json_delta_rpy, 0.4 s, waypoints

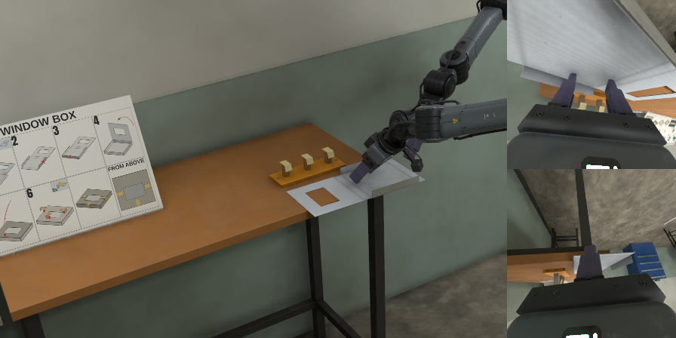R 274 -207 815, 63 15 -76, -23 97 0, 0. L 434 -203 819, 22 -59 -78, 94 34 0, 55. Base. Camera 1454 1162 1709, -41 -79 -45, -86 50 -9

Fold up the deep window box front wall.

{"right": {"position": {"x": 14.9, "y": 0.2, "z": -25.9}, "rotation": {"roll": 0.0, "pitch": 0.1, "yaw": 0.0}}, "left": {"position": {"x": -1.4, "y": 3.1, "z": -6.7}, "rotation": {"roll": 0.7, "pitch": 0.2, "yaw": 0.2}}, "base": {"forward": -0.5, "left": 0.0, "turn_left": 0.0}}
